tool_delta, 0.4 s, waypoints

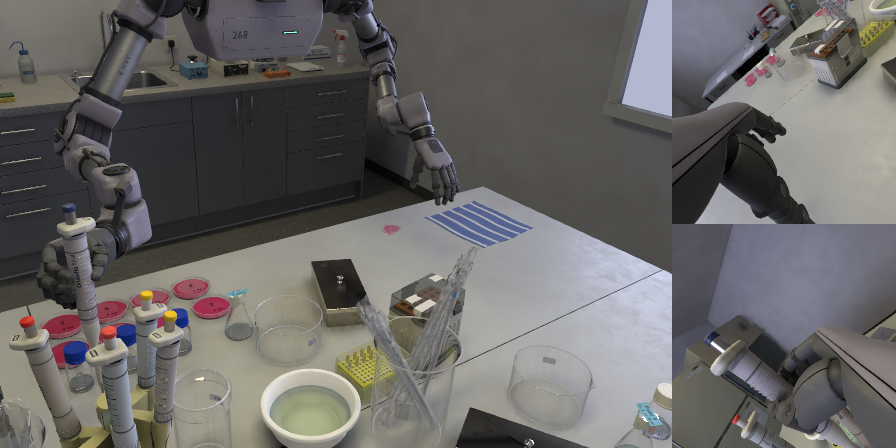R -327 428 679, 51 -4 -86, -86 -5 -51, 18, tips 15 29 124, 22 63 125, 5 63 125, -12 62 122, -31 59 110. L 261 599 1419, 0 100 0, -51 0 86, 96, tips 15 12 123, 26 -105 124, 5 -106 125, -16 -106 122, -40 -102 103. Base. Camera 802, 2 44 90, 100 -4 0

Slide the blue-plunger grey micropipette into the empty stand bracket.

R409495505500500500485t503532487i499482493m500493497r500495498l499500500 L500500500500500500500
